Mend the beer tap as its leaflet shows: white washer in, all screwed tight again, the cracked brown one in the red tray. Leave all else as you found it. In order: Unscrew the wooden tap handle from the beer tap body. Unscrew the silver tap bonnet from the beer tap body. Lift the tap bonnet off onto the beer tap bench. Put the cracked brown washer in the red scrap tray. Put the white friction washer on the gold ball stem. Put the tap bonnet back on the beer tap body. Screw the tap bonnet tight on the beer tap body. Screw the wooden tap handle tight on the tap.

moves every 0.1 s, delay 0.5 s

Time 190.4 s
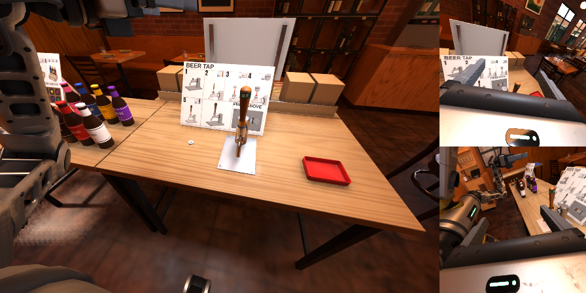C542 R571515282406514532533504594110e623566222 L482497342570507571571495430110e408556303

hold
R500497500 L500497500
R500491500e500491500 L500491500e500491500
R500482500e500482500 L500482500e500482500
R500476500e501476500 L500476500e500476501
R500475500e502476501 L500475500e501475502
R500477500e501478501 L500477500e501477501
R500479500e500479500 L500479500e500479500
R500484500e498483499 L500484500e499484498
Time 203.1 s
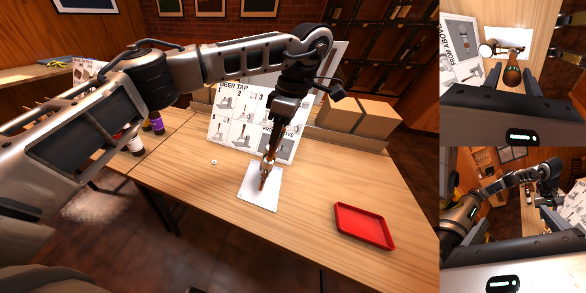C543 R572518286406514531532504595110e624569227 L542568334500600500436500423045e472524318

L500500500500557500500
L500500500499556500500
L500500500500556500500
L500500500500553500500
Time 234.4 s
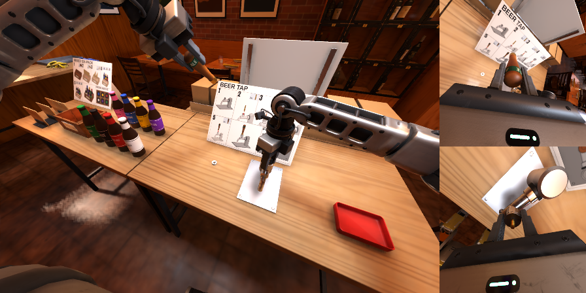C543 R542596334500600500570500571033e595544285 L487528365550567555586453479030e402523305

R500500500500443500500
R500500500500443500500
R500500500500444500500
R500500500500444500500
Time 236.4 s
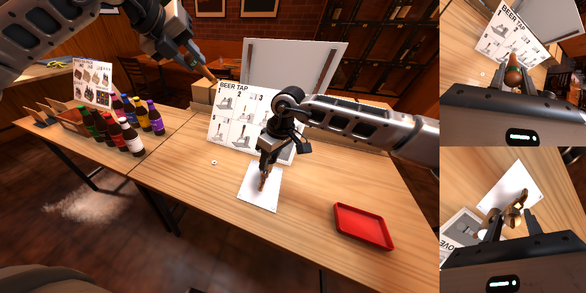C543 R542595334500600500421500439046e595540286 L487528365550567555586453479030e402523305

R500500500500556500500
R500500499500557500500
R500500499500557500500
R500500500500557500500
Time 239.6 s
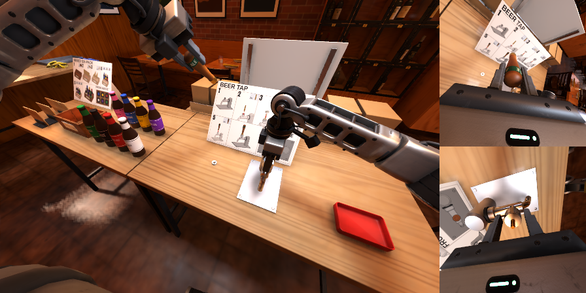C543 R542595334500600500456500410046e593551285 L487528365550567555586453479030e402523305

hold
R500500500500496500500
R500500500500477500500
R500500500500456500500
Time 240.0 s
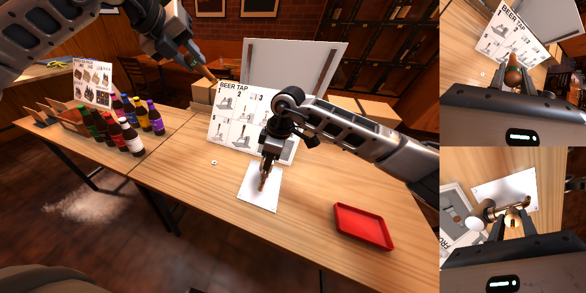C543 R542595334500600500456500410033e593551285 L487528365550567555586453479030e402523305

R500500500500445500500
R500500500500443500500
R500500500500444500500
R500500500500444500500
R500500500500443500500
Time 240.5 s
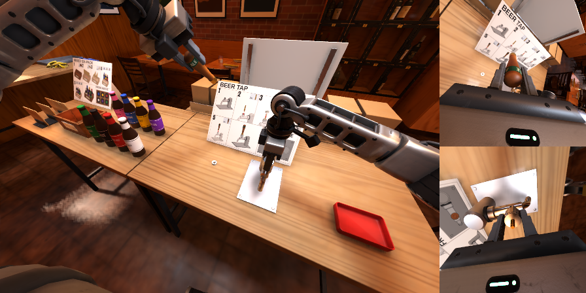C543 R542595334500600500468500405033e593550285 L487528365550567555586453479030e402523305

R500500500500443500500
R500500500500443500500
R500500500500443500500
R500500500500444500500
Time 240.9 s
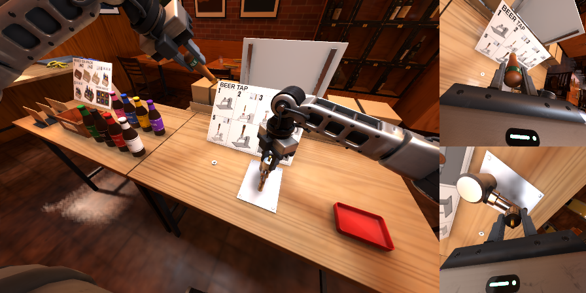C543 R542595334500600500547500412033e594548285 L487528365550567555586453479030e402523305

R500500500500444500500
R500500500500443500500
R500500500500443500500
R500500500500443500500
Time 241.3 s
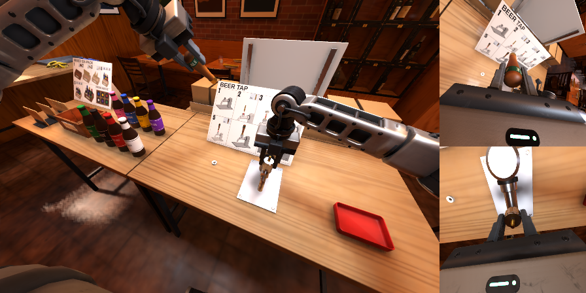C543 R542595334500600500597500476033e595546285 L487528365550567555586453479030e402523305

R500500500500443499500
R500500500500444499500
R500500500500444500500
R500500500500443500500
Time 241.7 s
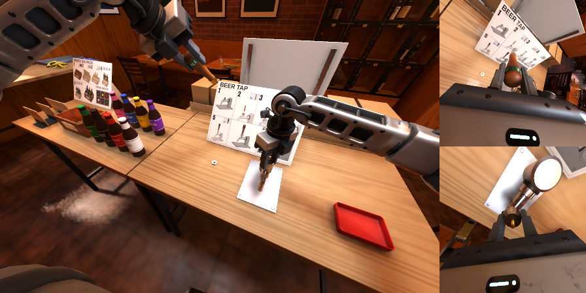C543 R542595334500600500583500555033e595544285 L487528365550567555586453479030e402523305

R500500500500443500500
R500500500500443500500
R500500500500443500500
R500500500500443500500
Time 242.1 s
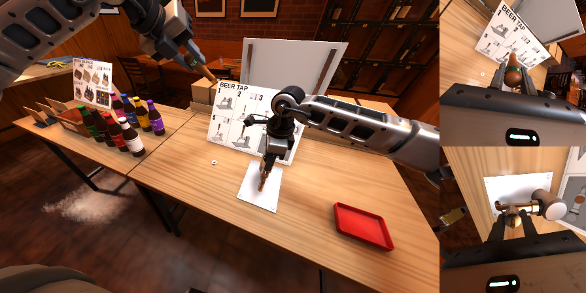C543 R542595334500600500515500599033e595543285 L487528365550567555586453479030e402523305

R500500500500444500500
R500500500500444500500
R500500500500443499500
R500500500500443499500
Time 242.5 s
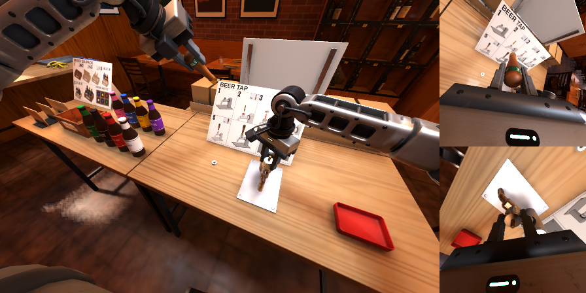C543 R542595334500600500437500578033e595542285 L487528365550567555586453479030e402523305

R500500500500447500500
R500500500500467500500
R500500500500487499500
hold
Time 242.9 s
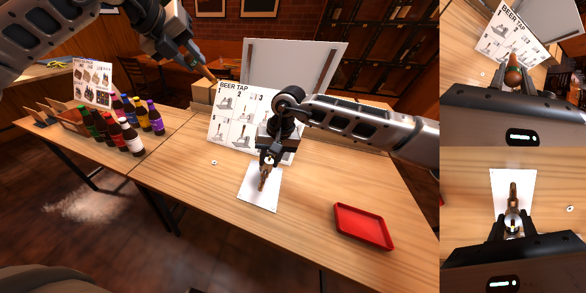C543 R542595334500600500400500506033e595541285 L487528365550567555586453479030e402523305

hold
R500500500500501500513
hold
hold
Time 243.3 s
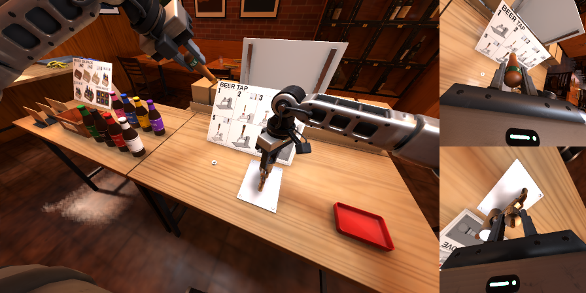C543 R542595334500600500420500440033e595540285 L487528365550567555586453479030e402523305

hold
R500500500500503500500
R500500500500523500500
R500500500500544500500
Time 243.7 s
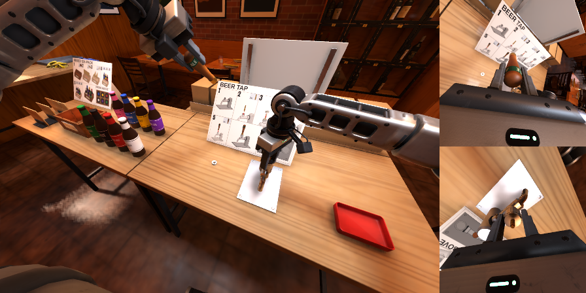C543 R542595334500600500421500439046e595540286 L487528365550567555586453479030e402523305

R500500500500554500500
R500500500500556500500
R500500500500557500500
R500500500500557500500
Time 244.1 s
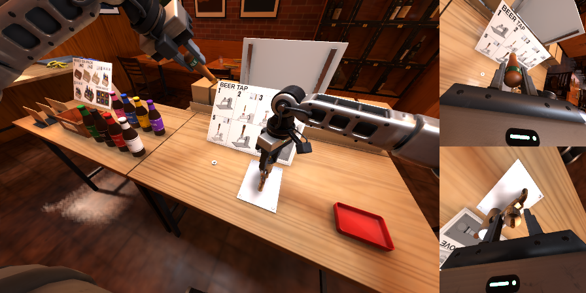C543 R542595334500600500418500443046e595540285 L487528365550567555586453479030e402523305

R500500500500557500500
R500500500500557500500
R500500499500556500500
R500500500500556500500
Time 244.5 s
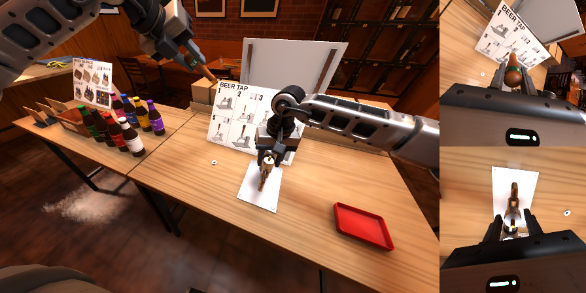C543 R542595334500600500402500518046e595541285 L487528365550567555586453479030e402523305

R500500500500557500500
R500500500500557500500
R500500500500556500500
R500500500501556500500
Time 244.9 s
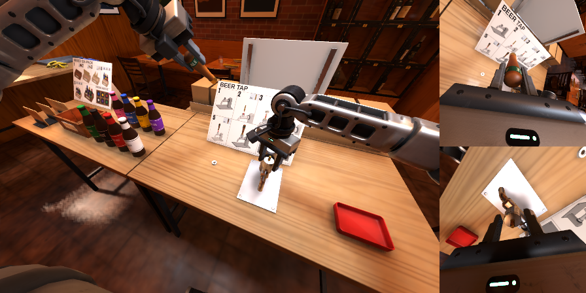C543 R542595334500600500448500585046e595542285 L487528365550567555586453479030e402523305

R500500500500557500500
R500500500500557500500
R500500500500557500500
R500500500500556500500
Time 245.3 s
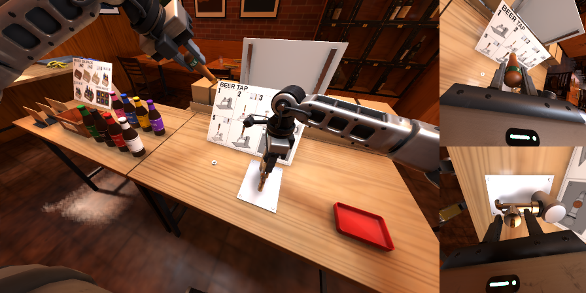C543 R542595334500600499528501596046e595543285 L487528365550567555586453479030e402523305

R500500500500556500500
R500500500500557500500
R499500500500557500500
R500500500500557500500
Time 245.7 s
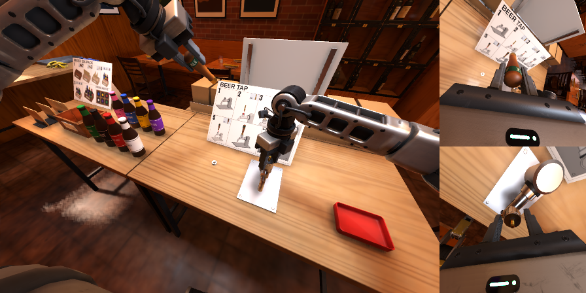C543 R542595334500600500590500544046e595544285 L487528365550567555586453479030e402523305

R500500500500556500500
R500501499500556500500
R500500500500557500500
R500500500500557500500
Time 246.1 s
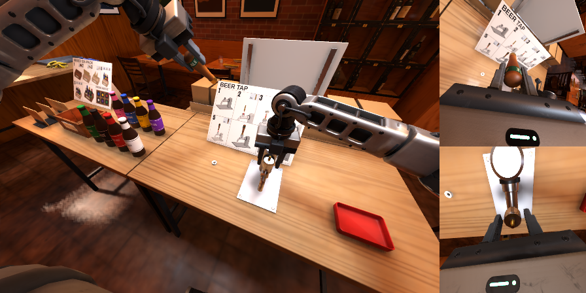C543 R542595334500600500593500463046e595546285 L487528365550567555586453479030e402523305

R500500500500557500500
R500500500500553500500
R500500500500533500500
R500500500500512500500
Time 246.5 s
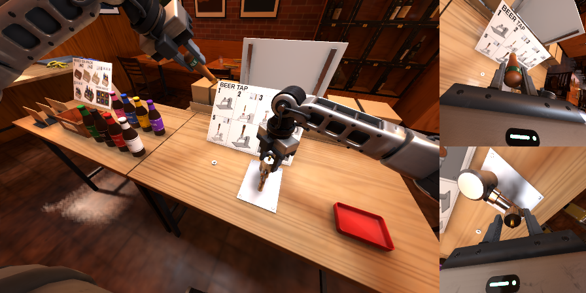C543 R542595334500600500535500406046e594548285 L487528365550567555586453479030e402523305

hold
hold
R500500500500500500460
R500500500500500500460
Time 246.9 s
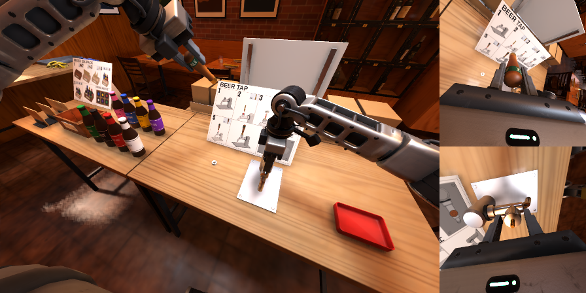C543 R542595334500600500459500409046e594550285 L487528365550567555586453479030e402523305

R500500500500500500460
hold
R500500500500496500500
R500500500500478500500
R500500500500458500500
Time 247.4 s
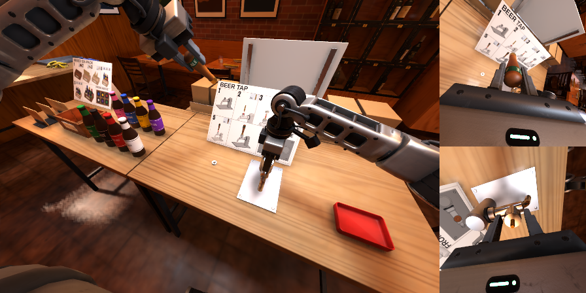C543 R542595334500600500455500411041e594550285 L487528365550567555586453479030e402523305

R500500500500448500500
R500500500500447500500
R500500500500447499500
R500500500500446499500
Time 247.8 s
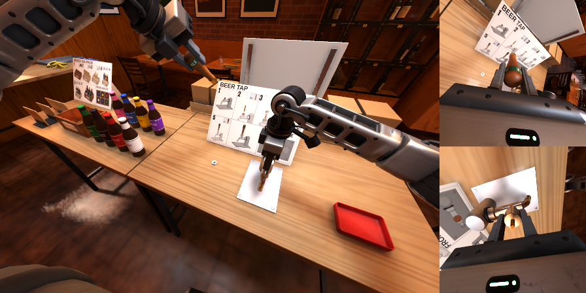C543 R542595334500600500457500410033e594550285 L487528365550567555586453479030e402523305

R500500500500446500500
R500500500499446500500
R500500500500446500500
R500500500500446500500
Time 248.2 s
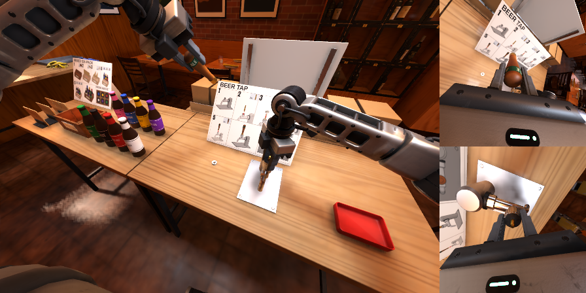C543 R542595334500600500524500403033e594548285 L487528365550567555586453479030e402523305

R500500500500446500500
R500500500500446500500
R500500500500446500500
R500500500500447500500
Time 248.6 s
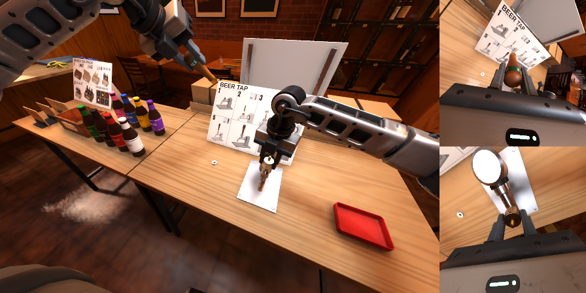C543 R542595334500600500586500449033e595546285 L487528365550567555586453479030e402523305

R500500500500447500500
R500500500500446500500
R500500500500446500500
R500500500500446500500
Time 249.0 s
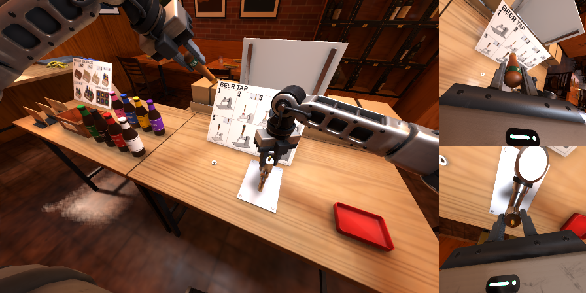C543 R542595334500600500597500525033e595545285 L487528365550567555586453479030e402523305

R500500500500446500500
R500499500500450500500
R500497500500468500500
R500494500
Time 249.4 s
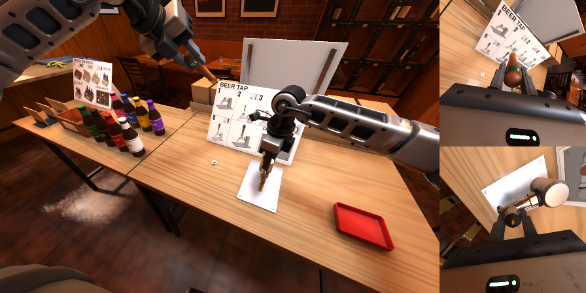C543 R542595334500600500550500586033e595543285 L487528365550567555586453479030e402523305

R500495500
R500497500
hold
hold
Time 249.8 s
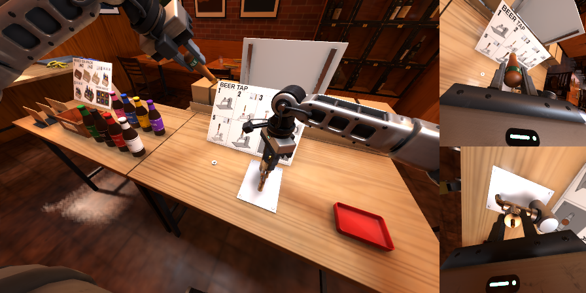C543 R542595334500600500476500597033e595542285 L487528365550567555586453479030e402523305

hold
R500489500
R500478500
R500469499
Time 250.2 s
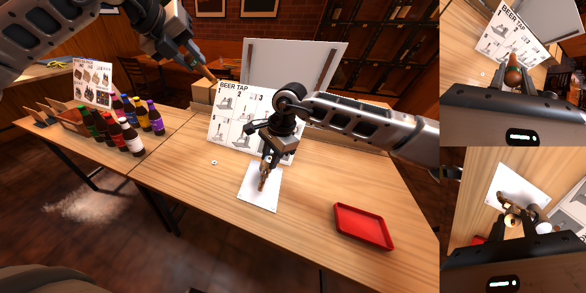C543 R542593334500600500466500594033e595541285 L487528365550567555586453479030e402523305

R502468495500502500500
R509476483500508500500
R516488471500514500500
R519498465500517500500
R519504464500517500500
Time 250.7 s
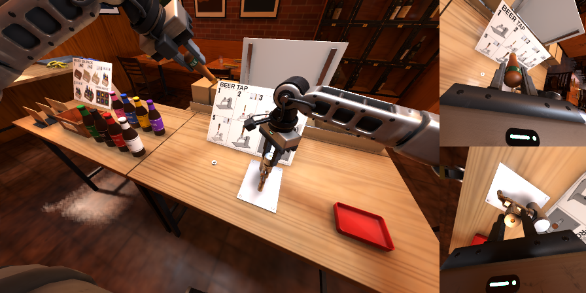C543 R542589334500600500466500594033e595539286 L487528365550567555586453479030e402523305

R517510467499518500500
R515515470499518500500
R513522475499518500500
R511527479500518500500
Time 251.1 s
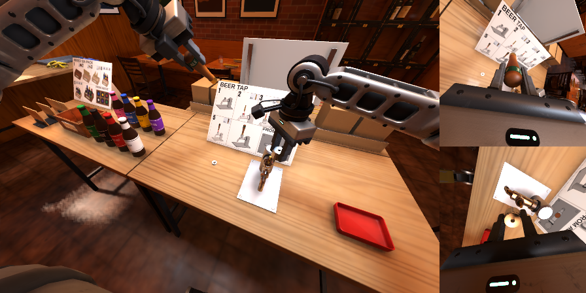C543 R546579327500600500477500597033e601535282 L487528365550567555586453479030e402523305

R509533483500518500500
R507537486500517500500
R506539488500517500500
R506540489500518500500
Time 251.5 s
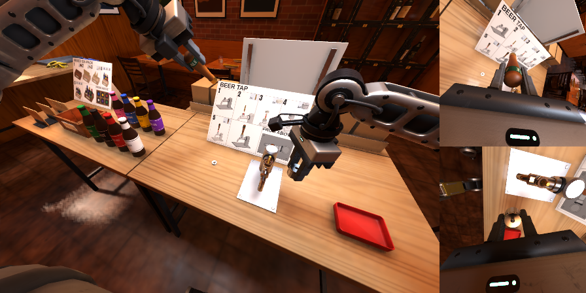C543 R553583314500600500503500600033e612537273 L487528365550567555586453479030e402523305

R506540489500518500500
R506539490500517500500
R504537492500514500500
R503533494500510500500
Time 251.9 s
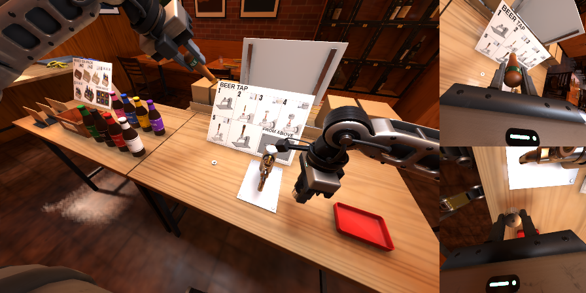C543 R557596306500600500529500596033e617544266 L487528365550567555586453479030e402523305

R502526496500505500500
R501518499
R500509500
hold
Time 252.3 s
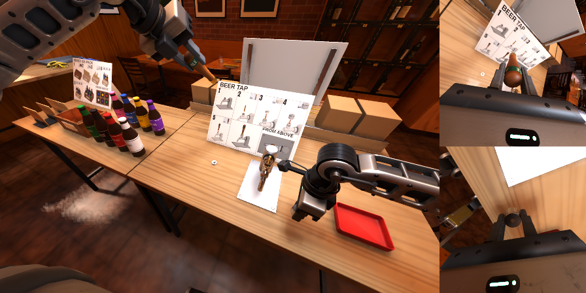C543 R560613301500600500553500585033e619552260 L487528365550567555586453479030e402523305

R500500500
hold
R500500500500500500513
hold
